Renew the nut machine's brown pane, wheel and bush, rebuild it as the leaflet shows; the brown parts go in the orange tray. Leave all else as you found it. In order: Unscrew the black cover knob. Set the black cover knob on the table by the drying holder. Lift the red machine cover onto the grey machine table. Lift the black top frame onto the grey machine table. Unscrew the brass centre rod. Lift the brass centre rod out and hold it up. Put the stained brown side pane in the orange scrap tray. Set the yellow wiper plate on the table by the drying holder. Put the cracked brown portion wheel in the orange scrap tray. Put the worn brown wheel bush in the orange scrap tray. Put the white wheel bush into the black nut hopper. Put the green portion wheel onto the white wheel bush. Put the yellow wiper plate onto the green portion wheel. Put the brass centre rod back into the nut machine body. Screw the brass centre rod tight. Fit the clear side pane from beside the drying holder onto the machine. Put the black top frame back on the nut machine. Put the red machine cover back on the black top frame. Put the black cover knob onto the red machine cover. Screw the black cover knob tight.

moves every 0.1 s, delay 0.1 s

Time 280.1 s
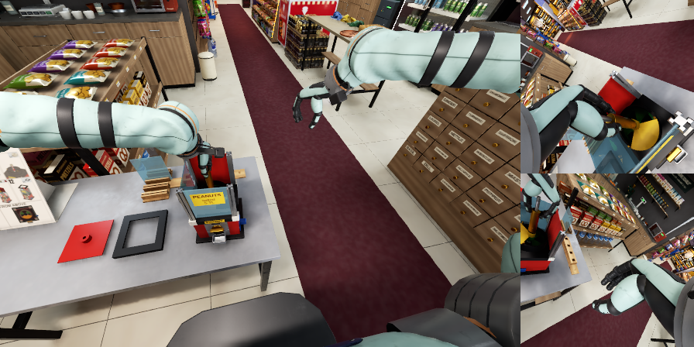C549 R529570359500600500433500574029t512518605i518560606m503560605e604519298 L463596338498599485492485401013t514477604i518450606m503453605e401526285 E488545

L499499497500557499500t498488497
L499499496500557499500
L498499497500557499500
L498500497500557499500
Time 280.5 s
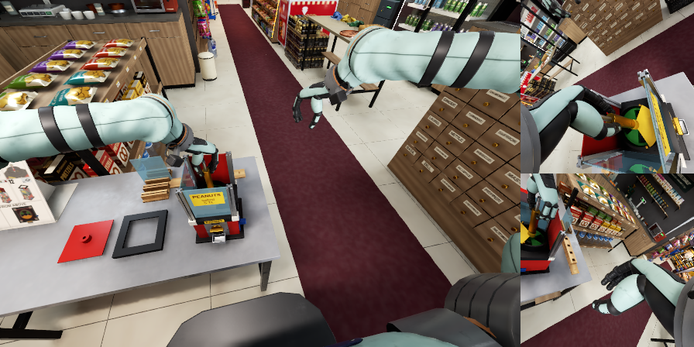C549 R529570359500600500433500574029t512518605i518560606m503560605e604519298 L464596337487599492419485443013t514476604i518449606m503452605e393537282 E488545

L497500497500557499500
L497499497499557499500
L497500498499557500500
L497500498500558500500
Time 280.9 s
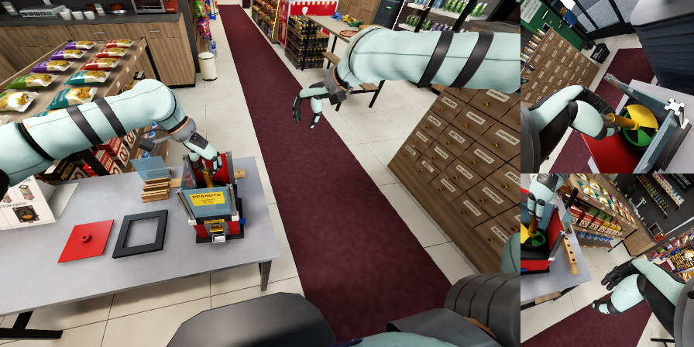C549 R529570359500600500433500574029t512518605i518560606m503560605e604519298 L463596337487599503404486525013t513476604i518449606m503451605e399547287 E488545

L496499498500557500500
L496499499500555501500
L497499499501538501500
L498499500500515501500
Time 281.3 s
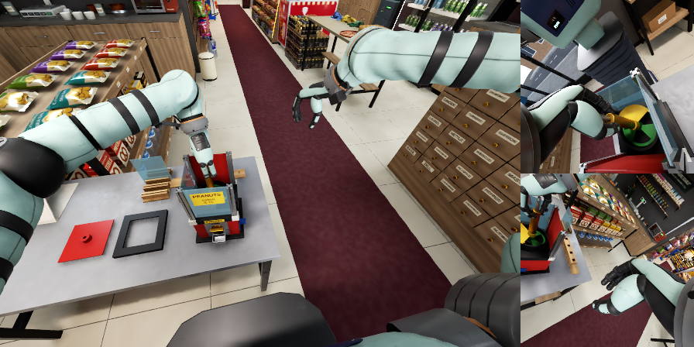C549 R529570359500600500433500574029t512518605i518560606m503560605e604519298 L463596337494599512452487587013t512476604i518449606m503451605e414549294 E488545

L498499500
hold
L499499499500500500500
hold
hold
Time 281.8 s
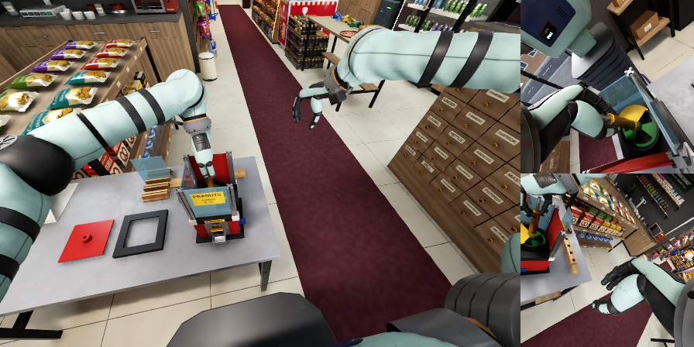C549 R529570359500600500433500574029t512518605i518560606m503560605e604519298 L464596337495599512458487590013t512476604i518450606m503452605e417548295 E488545

hold
L499499499
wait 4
L499499500501499500500t500494499i500507498m501503499
L498499500501497500500t500499500i500501500m500501500
L498499500501495501500t500501500i500499500m500499500
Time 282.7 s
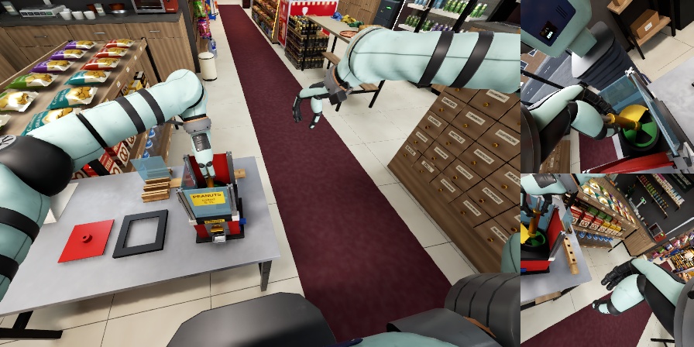C549 R529570359500600500433500574029t512518605i518560606m503560605e604519298 L464596337495599512457487589014t512477605i518450606m503452605e417548295 E488545

L498499500500489501500t500501500i500499500m500499500
L499500500500471500500t500502499i500498499m500498499
L499500500500453500500t500503500m500498500
L499499500500446500500t500505500i499492499m500491499
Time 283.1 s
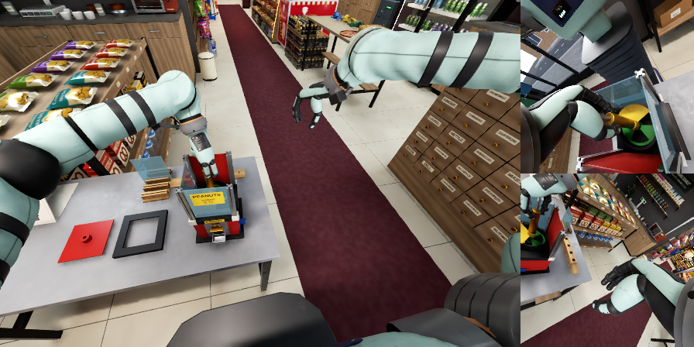C549 R529570359500600500433500574029t512518605i518560606m503560605e604519298 L463596337490599510431486571018t512479604i518447606m503449605e413549294 E488545

L499498500501444499500t501502500m500491499
L500498500501444499500t501500500
L500498500500444499500i500499500m500499500e475485484
L500498500500444499500t500499500i500501500
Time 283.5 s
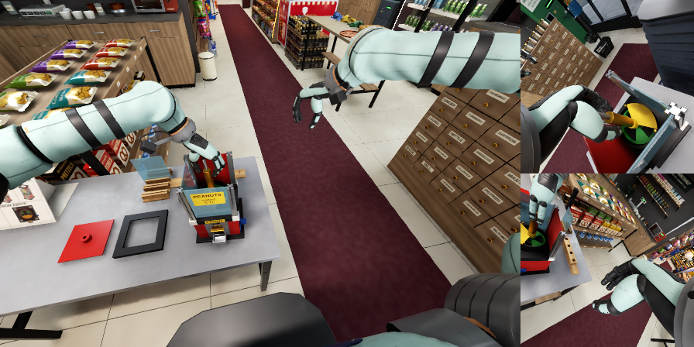C549 R529570359500600500433500574029t512518605i518560606m503560605e605519298 L464596337485599499401485495029t513481604i517440605m503440605e399548287 E488545

L499498500501444499500
L499498500501444499500
L499498500500445499500
L499499499500445500500
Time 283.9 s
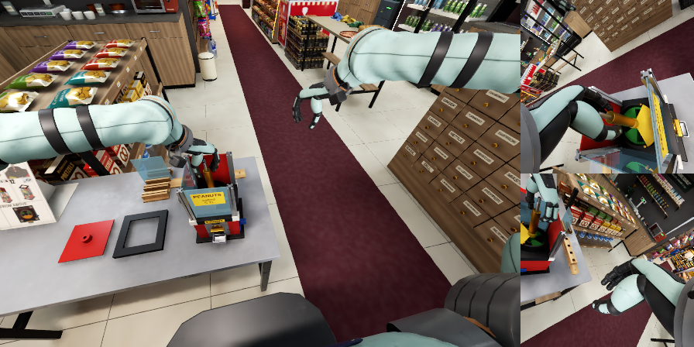C549 R529570359500600500433500574029t512518605i518560606m503560605e604519298 L463596338491599488439485422027t513480604i517441605m503441605e393537282 E488545

L499499499501444500500
L499498499501444500500
L499498499500444501500
L499498499500445501500
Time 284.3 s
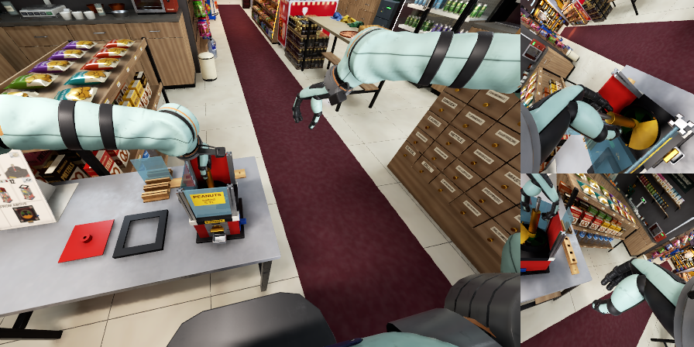C549 R529570359500600500433500574029t512518605i518560606m503560605e604519298 L463596338504599486518485403027t513480604i517441605m503441605e401527286 E488545

L498498498500445501500
L498498497500444502500
L499498497500448502500
L500497498500468501500
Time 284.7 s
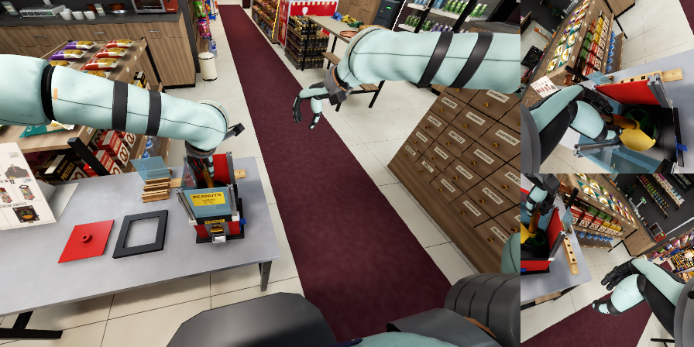C549 R529570359500600500433500574029t512518605i518560606m503560605e604519298 L463596338512599493585486449027t513480604i517441605m503441605e419518291 E488545

hold
L498499498
L498499498500500500500
hold
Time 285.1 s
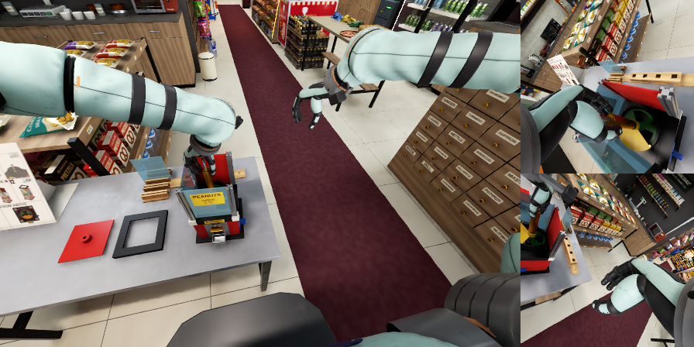C549 R529570359500600500433500574029t512518605i518560606m503560605e604519298 L463596338513599495593486466027t513480604i517441605m503441605e426515291 E488545

Lt500498500i500502500m500502500
Lt500496500i500504500m500504500
Lt500496500i501504500m500504500
Lt500496500i501504500m500504500
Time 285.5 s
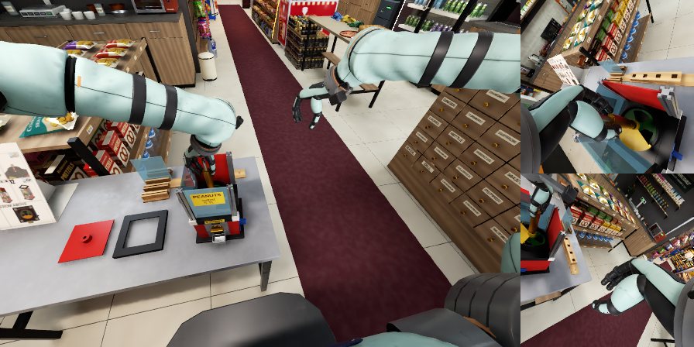C549 R529570359500600500433500574029t512518605i518560606m503560605e604519298 L463596338513599495593486466022t513478604i517443605m503444605e426515292 E488545

Lt500501500i500504500m500504500
Li500504500m500504500
Li500505500m500504500
Li500505500m500504500
Li500499500m500504500
Lm500505500
